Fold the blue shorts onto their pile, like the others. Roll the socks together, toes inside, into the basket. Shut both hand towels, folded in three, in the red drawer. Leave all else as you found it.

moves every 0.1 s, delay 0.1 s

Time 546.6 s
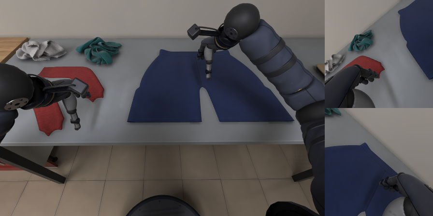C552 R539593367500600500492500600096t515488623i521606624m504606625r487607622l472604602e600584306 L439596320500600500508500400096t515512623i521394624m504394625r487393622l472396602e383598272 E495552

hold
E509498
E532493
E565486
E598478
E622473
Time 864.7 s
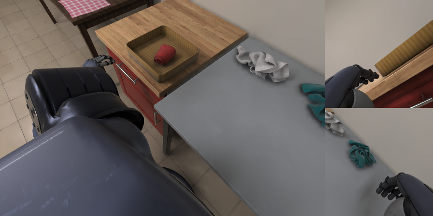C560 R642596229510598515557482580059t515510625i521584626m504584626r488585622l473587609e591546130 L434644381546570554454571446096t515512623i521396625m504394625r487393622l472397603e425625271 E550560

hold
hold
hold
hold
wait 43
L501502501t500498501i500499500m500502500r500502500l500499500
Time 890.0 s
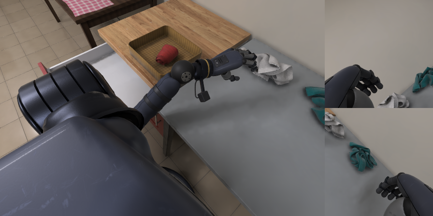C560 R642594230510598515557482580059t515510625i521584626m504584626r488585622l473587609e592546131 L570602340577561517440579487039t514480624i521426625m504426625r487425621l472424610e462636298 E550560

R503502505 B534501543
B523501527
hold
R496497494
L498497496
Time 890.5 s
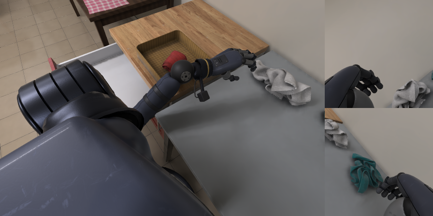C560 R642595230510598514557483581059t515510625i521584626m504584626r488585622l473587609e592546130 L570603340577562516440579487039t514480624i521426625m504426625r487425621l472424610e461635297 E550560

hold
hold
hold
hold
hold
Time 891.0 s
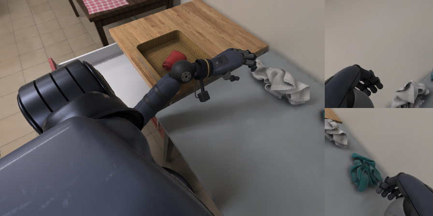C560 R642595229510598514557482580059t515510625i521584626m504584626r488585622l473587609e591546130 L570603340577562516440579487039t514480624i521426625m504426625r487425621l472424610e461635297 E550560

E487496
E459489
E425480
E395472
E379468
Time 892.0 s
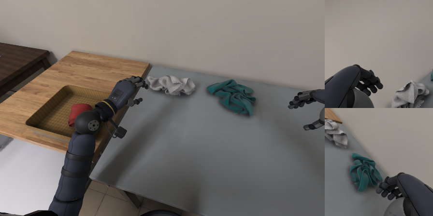C548 R605598327497598517485482597059t515510625i521584626m504584626r488585622l473587609e638550221 L476606357544562565466579449039t514480624i521426625m504426625r487425621l472424610e428639250 E506548

hold
hold
hold
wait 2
Le486497501
Le465490504
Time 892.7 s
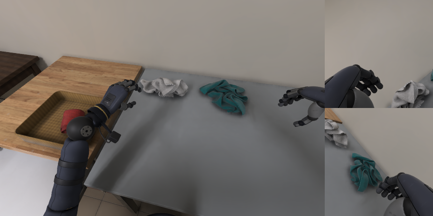C548 R603599329497598517483482597059t515510625i521584626m504584626r488585622l473587609e638550223 L474606357543562566467579448039t514480624i521426625m504426625r487425621l472424610e425639249 E505548

Le455485506
Le456482508
Le460481509
Le464480510
Le468479510
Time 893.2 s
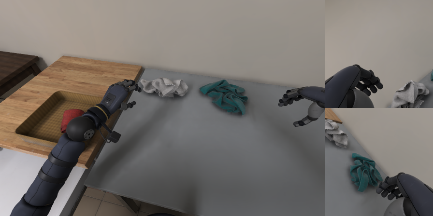C548 R603598329497598517483482597059t515510625i521584626m504584626r488585622l473587609e638550223 L474606357543562566467579448039t514480624i521426625m504426625r487425621l472424610e403629254 E505548

Le472479510
Le476480510
Le478480510
Le480480510
Le482480510
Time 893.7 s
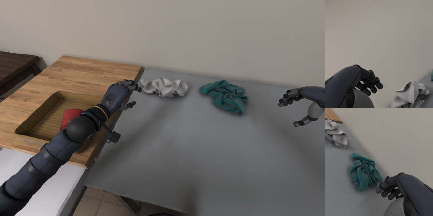C548 R603598329497598517483482597059t515510625i521584626m504584626r488585622l473587609e638550223 L474606356543562566467579448039t514480624i521426625m504426625r487425621l472424610e389618259 E505548

Le483480510
Le485479511
Le489484508
hold
hold
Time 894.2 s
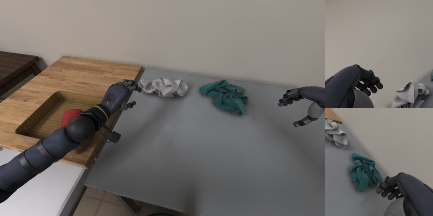C548 R603598329497598517483482597059t515510625i521584626m504584626r488585622l473587609e638550223 L474606357543562566467579448039t514480624i521426625m504426625r487425621l472424610e383610263 E505548

hold
L503502502
L507504505501500499500t501499500
L510506507502500499500t501500500
L512508509502499499500r500501500
L514509511502499499500t500495500i500502500m500501500
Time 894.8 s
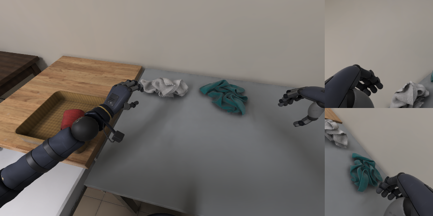C548 R603598329497598517483482597059t515510625i521584626m504584626r488585622l473587609e638550223 L477608359544560567468580450039t515480624i521426625m504426625r487425621l472424610e388615265 E505548

L515509513503500498500t500499500i500501500l500501500
L515509513503500498500t500497500i500502500
L515508513503499499500t500501500i500499500m500499500
L515507514503499499500t500501500i500501500m500501500
L514508514502500498500i500499500m500499500r500501500l500501500
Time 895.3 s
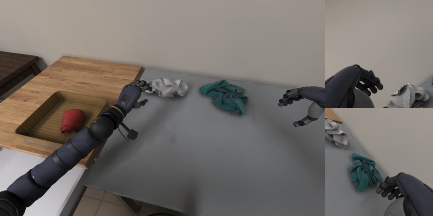C548 R603598329497598517483482597059t515510625i521584626m504584626r488585622l473587609e638550223 L486613366544555571471583453036t515477624i521427625m504426625r487426621l472425610e401624268 E505548

L514507514502500498500i500501500m500502500
L514506515503499499500i500499500m500499500
L513505516503499499500t500496500i500502500m500501500
L513504515503500498500t500499500i500501500m500502500r500501500l500501500
L512503515503500498500t500496500i500502500m500501500
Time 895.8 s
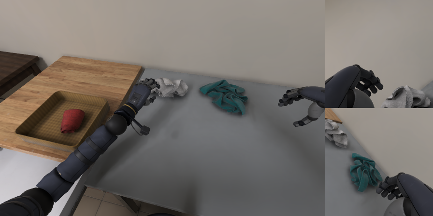C548 R603598329497598517483482597059t515510625i521584626m504584626r488585622l473587609e638550223 L494616375546550573473586457034t515477624i521428625m504427625r487427621l472425610e414630271 E505548

L512503516503499498500t500501500m500502500
L512502517
L512502517t500501500m500499500r500501500
L511501517t500501500m500500501
L511501517
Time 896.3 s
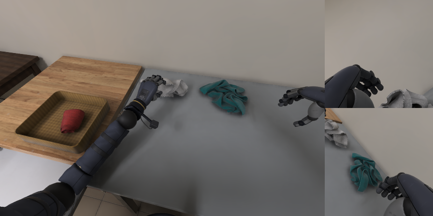C548 R603598329497598517483482597059t515510625i521584626m504584626r488585622l473587609e638550223 L500618384546547575475588460033t515477624i521429625m504428625r487429621l472426610e426631277 E505548

L510501517m500501500
L509501515l500501500
L507500512t500499500m500501500
L505500509
L502500504
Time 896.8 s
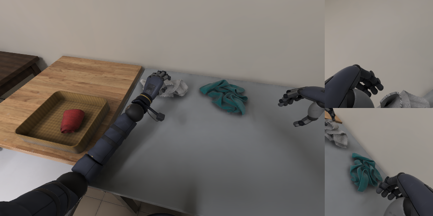C548 R603599329497598517483482597059t515510625i521584626m504584626r488585622l473587609e638550223 L505618392546547575476588460032t515477624i521429625m504429625r487429621l472427610e432629283 E505548

L500499501
Lt500497500i500504500m500505500r500504500l500504500
Lt500496500r500505500l500505500
Lt500496500i500504500
Lt500497499m500501499r500506500l500506500
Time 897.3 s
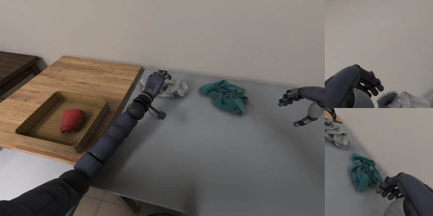C548 R603598329497598517483482597059t515510625i521584626m504584626r488585622l473587609e638550223 L506618393546547575476588460025t515474624i521433625m504434626r487433621l472431610e432629283 E505548

Lt501490498i500505499m500503499r500506500l500506500
Lt500499500i500501500m500501500r500504500l501504500
Lt500494499i500504499m500503500r500502500l501502500
Lt499500501i500503500m500504500
hold
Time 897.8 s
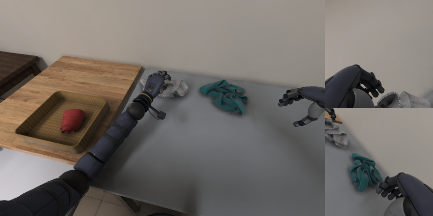C548 R603598329497598517483482597059t515510625i521584626m504584626r488585622l473587609e638550223 L506618393546547575476588460015t516467623i521437625m504437625r487439621l473437610e432629283 E505548

Lt500499500i500501500m500501500r500503500l500503500
Lt501485495i500507498m500504499r500504500l500504500
Lt500498500i500500501m500501500r500503500l500502500
Lt501493498i500503499m500502499r500502500l500502500
Lt500506502i500498501m500499501
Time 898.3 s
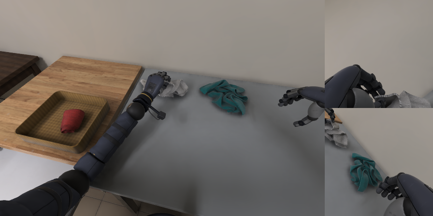C548 R603598329497598517483482597059t515510625i521584626m504584626r488585622l473587609e638550223 L506618393546547575476588460004t515461622i521441625m504441625r487443622l473441610e432629283 E505548

Lt500498500i500502500m500502500r500502500l500503500
Lt501487495i499507497m500505498
Lt503473488i499515494m501509497r500502500
Lt504473485i499516493m501508496r500502500l500501500
Lt503474486
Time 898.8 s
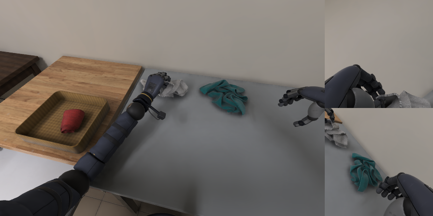C548 R603598329497598517483482597059t515510625i521584626m504584626r488585622l473587609e638550223 L506618393546547575476588460000t516457622i520442624m505446623r487446622l472444610e432629283 E505548

Lt503474486i499517493m500507497r500502500l500501500
Ll500501500
Lt504473486i500518493l500502500
Lm501507497r500501500
Li501519493
Lt504473485m501508497r500501500
Lt503472485l500501500
Li497520492m500508497r500501500
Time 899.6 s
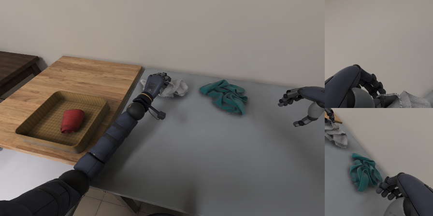C548 R603598329497598517483482597059t515510625i521584626m504584626r488585622l473587609e638550223 L506618393546547575476588460000t518456622i523442625m505447624r487448622l472446610e432629283 E505548

Lr500501500l500502500
L499497500t502473485r500502500
L498493500499501501500m500508496
L497489501498501502500
L494486501497501502500i493519492
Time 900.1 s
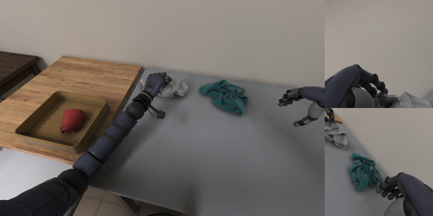C548 R603599329497598517483482597059t515510625i521584626m504584626r488585622l473587609e638550223 L505616393546548575474588459000t517453621i527444625m504448624r487450622l472448610e428627286 E505548

L493484501497501502500l500501500
L493482501496501502500t503475486r500501500
L492482501496501502500t503475486e473475518
L491482501497501502500m502509496
L491482500496502502500
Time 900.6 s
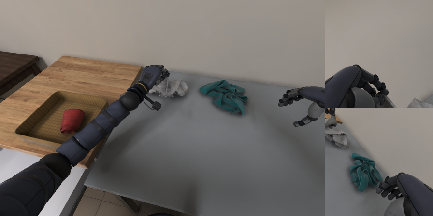C548 R603598329497598517483482597059t515510625i521584626m504584626r488585622l473587609e638550223 L501607394545554571470584454000t516452621i527446625m503448624r487451622l472449610e415615294 E505548

L491483500496502502500
L489484500497502502500t503475486
L489484500497502503500
L488484499497502503500
L488485498497502502500
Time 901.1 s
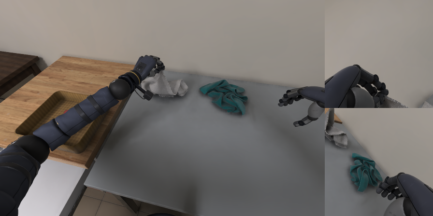C548 R603598329497598517483482597059t515510625i521584626m504584626r488585622l473587609e638550223 L496598393545561565465579450000t517452621i528446625m505447625r487451622l472449610e403600300 E505548

L487486498497502502500
L487486498496502502500
L486485497496502502500
L485486496497502503500
L485488496497502503500
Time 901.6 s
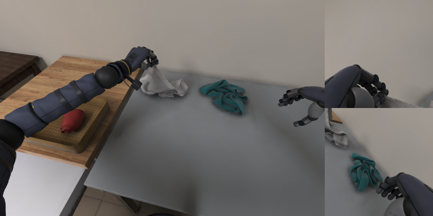C548 R603598329497598517483482597059t515510625i521584626m504584626r488585622l473587609e638550223 L488591392545567560460574447000t517452621i528446625m505447625r487451622l472449610e393585301 E505548

L487489497497502502500
L489491497498502501500
L491493498498501501500
L494496499
hold
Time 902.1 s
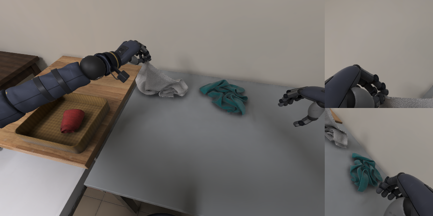C548 R603598329497598517483482597059t515510625i521584626m504584626r488585622l473587609e638550223 L482586390544571556456571444000t517451621i528446625m505447625r487451622l472449610e388575300 E505548

hold
L500500500
hold
hold
L501499500
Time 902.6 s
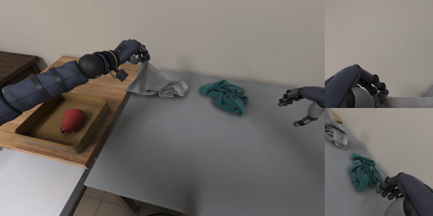C548 R603598329497598517483482597059t515510625i521584626m504584626r488585622l473587609e638550223 L482586390544571555456571444000t517451621i528446625m505447625r487451622l472449610e388575300 E505548

hold
L501500500
hold
hold
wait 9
L503501495
